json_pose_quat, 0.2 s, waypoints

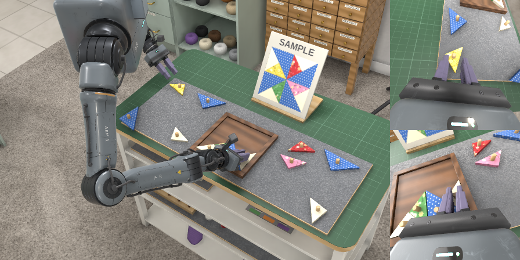R 409 -143 49, 57 60 -55, 72 -69 0, 12. L 104 300 72, 60 -50 -62, -64 -77 0, 30. Base. Camera 420 -1189 1217, -12 70 -70, 99 7 -9
{"right": {"position": [0.409, -0.143, 0.049], "rotation": [0.187, -0.810, -0.347, -0.434], "gripper": 0.012}, "left": {"position": [0.104, 0.300, 0.072], "rotation": [0.148, 0.847, -0.305, 0.410], "gripper": 0.030}, "base": [0.000, 0.000, 0.000]}

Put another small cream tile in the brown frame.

{"right": {"position": [0.409, -0.144, 0.049], "rotation": [0.185, -0.810, -0.347, -0.435], "gripper": 0.024}}
